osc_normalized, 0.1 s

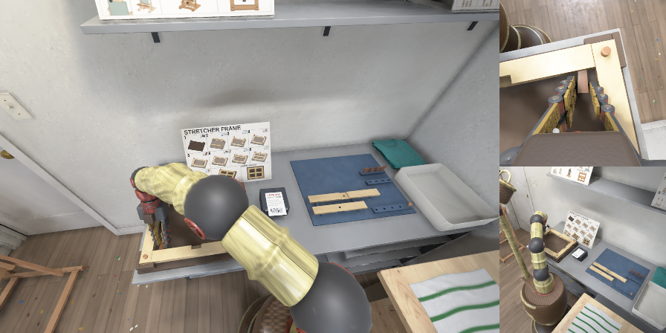R 338 537 858, -38 0 -92, 2 100 -1, 26. Base. Camera 54 197 1615, 66 -1 -75, -1 -100 0

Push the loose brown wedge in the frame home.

[0.015, -0.003, 0.001, -0.001, -0.013, 0.000, 0.60, 0.000, 0.000, 0.000]
